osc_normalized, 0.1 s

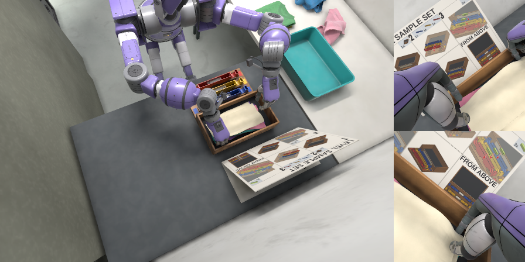R 711 59 50, 7 1 -100, 97 22 7, 7, tips 15 31 124, 16 62 125, 7 44 74, -10 40 66. L 635 256 137, 1 -7 -100, -100 3 -2, 13, tips 15 -27 124, 15 -67 125, 6 -43 74, -10 -40 66. Base. Camera 918 -153 933, -29 13 -95, 31 95 4

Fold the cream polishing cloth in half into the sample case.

[0.002, -0.001, 0.000, 0.000, 0.000, 0.000, 1.00, 0.002, 0.015, -0.006, 0.003, -0.014, -0.006, 0.000, 0.000, 0.000, 0.000, 0.000, 0.000, 0.000, 0.000, 0.000, 0.000, 0.000, 0.000, 0.73, 0.000, 0.000, 0.000, 0.000, 0.000, 0.000, 0.000, 0.000, 0.000, 0.000, 0.000, 0.000, 0.000, 0.000, 0.000]
